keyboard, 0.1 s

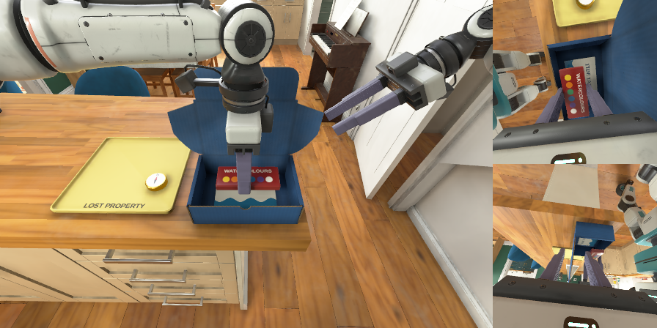R 197 251 386, -76 64 -1, -1 -3 -100, 50. L -4 319 283, 0 100 0, 0 0 100, 55. Base. Head 0 45. Camera 427, 0 71 71, 100 0 0

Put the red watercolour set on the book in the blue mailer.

L> f6 w2 x10
